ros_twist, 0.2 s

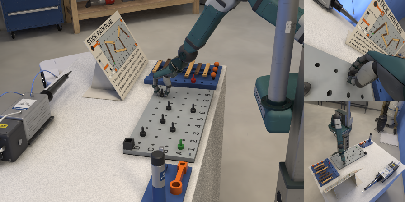R 399 528 936, 0 1 -100, 56 83 1, 17, tips 15 30 124, 24 62 125, 6 62 125. Base. Camera -1160 471 1774, 87 6 -49, 5 -100 -4

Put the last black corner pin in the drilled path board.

twist: {linear: {x: 0.000, y: 0.000, z: 0.000}, angular: {x: 0.00, y: 0.00, z: 0.00}}
gripper: {position: 0.024}
thumb: {thumb_x: -0.001, thumb_y: -0.016, thumb_z: 0.001}
index: {index_x: 0.001, index_y: 0.018, index_z: 0.000}
middle: {middle_x: 0.000, middle_y: 0.010, middle_z: 0.000}
cmd_vel: {linear: {x: 0.000, y: 0.000}, angular: {z: 0.00}}
